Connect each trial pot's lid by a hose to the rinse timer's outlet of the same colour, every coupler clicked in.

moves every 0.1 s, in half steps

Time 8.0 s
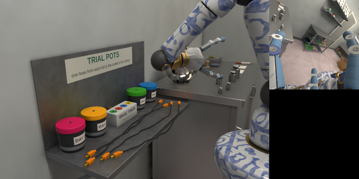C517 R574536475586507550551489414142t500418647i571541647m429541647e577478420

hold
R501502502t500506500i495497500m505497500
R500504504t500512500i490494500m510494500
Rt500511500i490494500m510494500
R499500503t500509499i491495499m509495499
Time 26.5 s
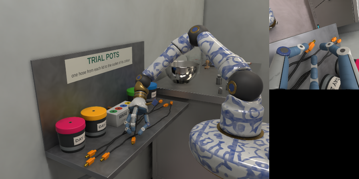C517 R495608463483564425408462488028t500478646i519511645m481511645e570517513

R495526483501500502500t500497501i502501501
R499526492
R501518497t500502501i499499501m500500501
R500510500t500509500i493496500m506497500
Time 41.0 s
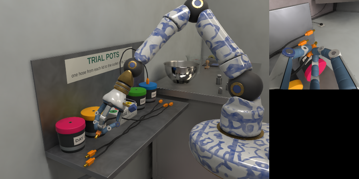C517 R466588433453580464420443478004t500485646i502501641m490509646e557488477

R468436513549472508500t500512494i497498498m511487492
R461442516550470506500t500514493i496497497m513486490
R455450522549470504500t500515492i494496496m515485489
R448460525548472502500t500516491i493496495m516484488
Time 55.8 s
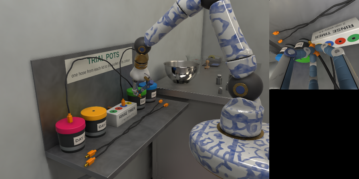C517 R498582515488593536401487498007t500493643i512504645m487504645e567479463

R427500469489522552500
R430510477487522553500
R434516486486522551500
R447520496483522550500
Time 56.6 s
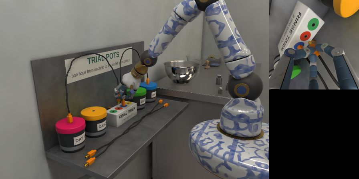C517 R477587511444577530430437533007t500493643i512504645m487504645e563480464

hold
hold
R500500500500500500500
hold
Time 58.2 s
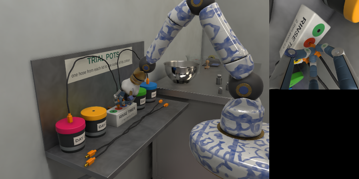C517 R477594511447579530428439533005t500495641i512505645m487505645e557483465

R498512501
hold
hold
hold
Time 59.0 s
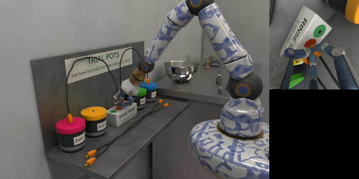C517 R477595511450582529426442534008t500492642i513504645m486504645e556484465

R499494503487502477500t500482505i508508502m493508502
R497488503482502473500i508509502m492509502e517512553
R495482504482500471500i505505501m493508502e509516550
R495480504482500473500i502502500m494508501e497518540
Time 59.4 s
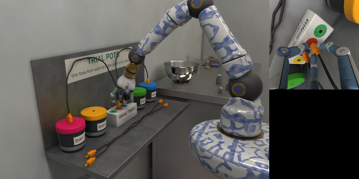C517 R477593511467592519417462541031t500476647i521513647m480511646e559486474

R495480504482500473500m495506501
R491484506482500471500i500499500
R490488508482502473500t500503500i497498500m500500501
R490494508489500483500t500506500i496497500m504497500
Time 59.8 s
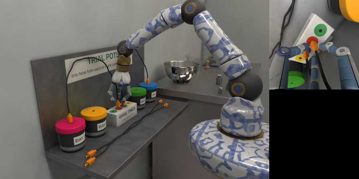C517 R476590512485599508412483545032t500477647i520511647m478514647e555491481

R493498505i495497500m505496500
Rt500506500i495497500m505496500
Rt500505500i495497500m505496500
Rt500505500i495497500m505496500
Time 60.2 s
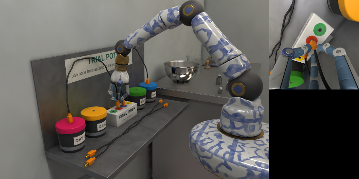C517 R475590512486599507412484544017t500485647i514508647m484509647e553493482

Rt500506500i495497500m506496500
R501502502t500505500i495497500m506497500
Rt500506499i495497499m506497499
Rt500506499i495497499m506496499
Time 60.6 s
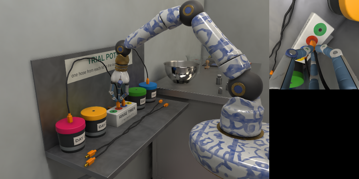C517 R475590512486599507412484544006t500490647i510506647m490506648e553493482

Rt500506497i492495495m508495495
Rt500518489i477487483m523486483
Rt500528480i466480469m534480469
R500500500t500524485i471483476m530483476
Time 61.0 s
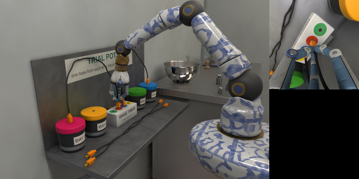C517 R475590512486599507412485544003t500492646i508504646m491506647e553493482

Rt500523485i471484477
hold
R501504497
R502510495
R501520497t500524484i470483475m531482474
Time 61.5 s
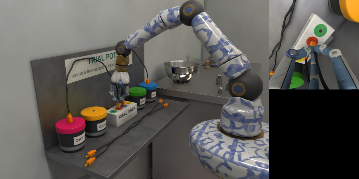C517 R476591511486599507412484544003t500492646i508504646m491506647e553493482

R500526500t500527481i467482471m534480470
R500526500t500529479i464480467m536479466
R500520500t500531477i463480464m537478463
R500522500
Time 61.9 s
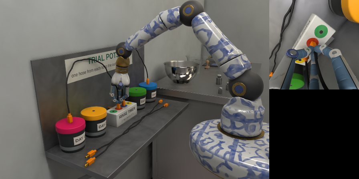C517 R476592511485599507412484544002t500492646i508504646m491506647e553493482

Rm537478464
R499516503
R499508503
R499500503
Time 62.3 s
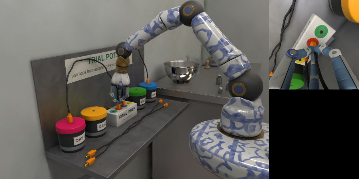C517 R476592511486599507412484544002t500492646i508503646m491506647e553493482

R499492503
R498492501
hold
R500494500
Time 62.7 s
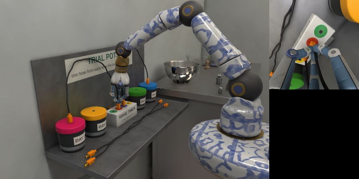C517 R475592511486599507412485545002t500492646i508499645m491506647e553493482

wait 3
R500498500t500527481i467485471m534480469
R500500500t500510491i484495487m518489485
Rt500490499i507508499m495502498
Rt500483501i515512502m487507500
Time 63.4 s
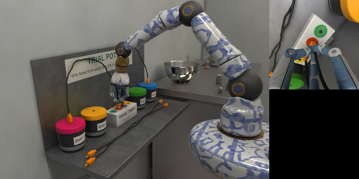C517 R475592511486599507412484545004t500490644i509499644m490506646e553493482

R502494499t500481502i517514503m485509501
R504494498t500489501i512511502
R509494496t500497500i504505500m496503500
R519490492i499501500
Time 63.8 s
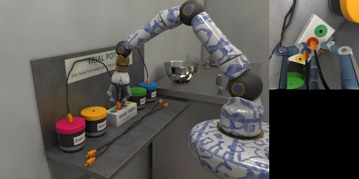C517 R476591511486599507412484544039t500473646i524514646m476514646e554492481

R537484489m501499500
R554478489501500497500
R572480497504492494500
R585484507506484489500
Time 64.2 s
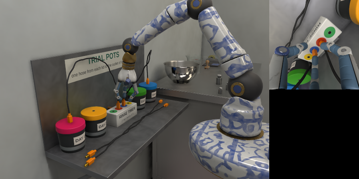C517 R486587509487599508411485542037t500473646i523513646m479516646e561486477

R588492520510472483500m499496500
R584498531515464474500m498496500
R577504540516462470500
R572508544516462470500m499500500
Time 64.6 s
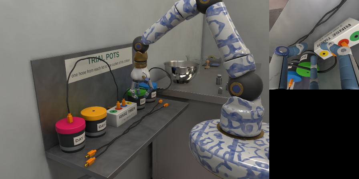C517 R504586516499599516402496519036t500473646i522513646m477512646e567482474

R570512551517462467500m500501500
R569514554516462465500
R564516556516464465500
R563520559514466464500e491514521
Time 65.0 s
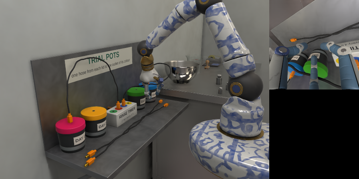C517 R519589527516594529402518493036t500473646i522513646m478513646e567483475

R559522560513466462500e487518527
R555524562512468461500
R553528563510468461500
R549534562508468460500
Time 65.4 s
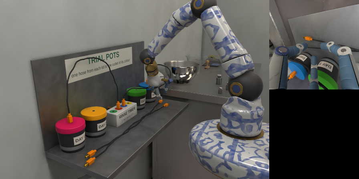C517 R531594541531585542415545473036t500473646i522513646m478513646e564487481

R541542559507468458500
R529546551505468459500
R512546536503468460500
R505542522501470461500
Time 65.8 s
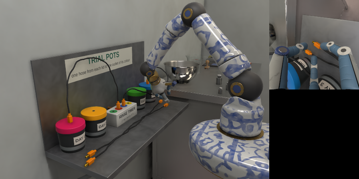C517 R538603552544573553440567457036t500473646i522513646m478513646e556496488

R496532512502476467500
R496522506501482476500
R498510501499490487500
hold
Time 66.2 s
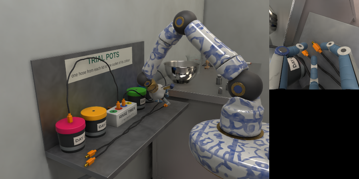C517 R538607553548564559459577450036t500473646i522513646m478513646e549502490

hold
R501502502
R504506516t500501500i498499500m502499500
R507512527t500507498i492495497m509495497
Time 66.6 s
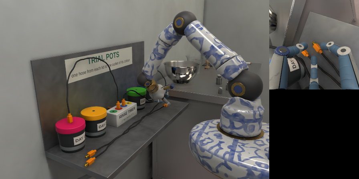C517 R538608555548564559459576450034t500474646i521512646m479512646e549502490

R506522526500502500500t500501500i498499500m502499500
R503528514t500507498i492495497m508495497
R500526506t500498501i503502501m496502501
R501518502t500500501i501500501m500500501
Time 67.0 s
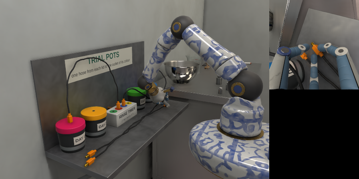C517 R539613558549564559459577450025t500478646i517510645m483510645e548507494

R500510500t500504501i497499502m503498502
R500506500t500508501i495497501
R500504500t500504499i495497498m505497498
R500502500500502500500t500501500i499499500m502499500
